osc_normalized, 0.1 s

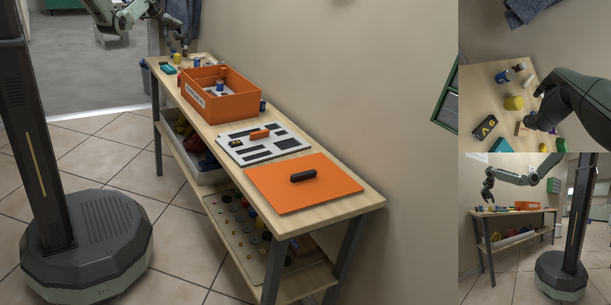R 617 432 899, 13 -40 -91, 95 32 -1, 33, tips 19 20 148, 20 92 150, 8 52 90, -14 48 79. Base. Camera -27 -1326 1471, 41 72 -55, 89 -46 6

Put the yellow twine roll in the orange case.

[-0.001, 0.011, -0.017, -0.014, -0.003, 0.003, 0.42, 0.000, 0.000, 0.000, 0.000, 0.000, 0.000, 0.000, 0.000, 0.000, 0.000, 0.000, 0.000, 0.000, 0.000, 0.000]
